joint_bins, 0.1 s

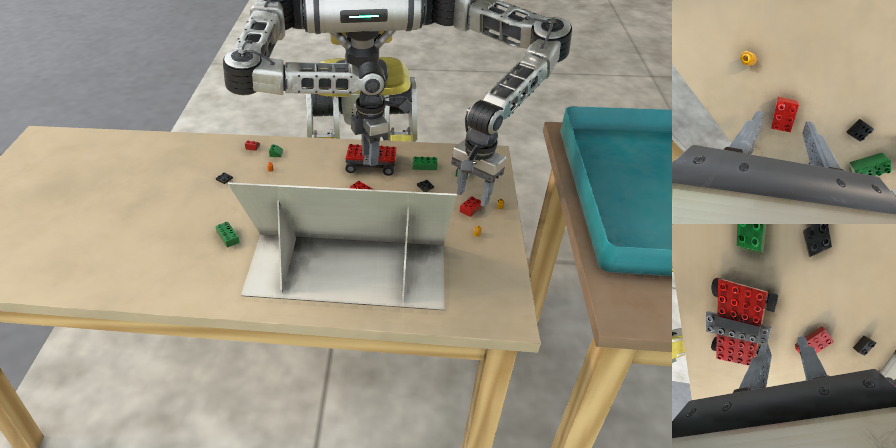R joints 85 15 -94 107 -96 86 -16, 350 5 78, 0 0 -100, 95 32 0, 38. L joints 89 47 -104 92 -91 75 2, 478 241 46, 0 -1 -100, -69 -73 1, 56. Torso joints 302. Base. Camera 1615 -70 948, -76 -1 -65, 1 100 -3

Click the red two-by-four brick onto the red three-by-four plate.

126 129 125 114 127 124 83 178 128 128 128 128 128 128 128 129 128 128 128 128
